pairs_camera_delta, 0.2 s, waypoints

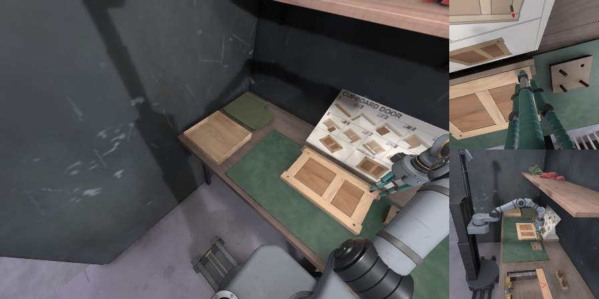R 682 175 737, 0 60 80, 96 22 -17, 29. Base. Camera 1589, 0 -60 -80

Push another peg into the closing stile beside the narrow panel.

position x=+19 y=+14 z=-26 rotation rx=-0.2 ry=+0.2 rz=-0.1 | base forward=+0 left=+0 turn_left=+0.0
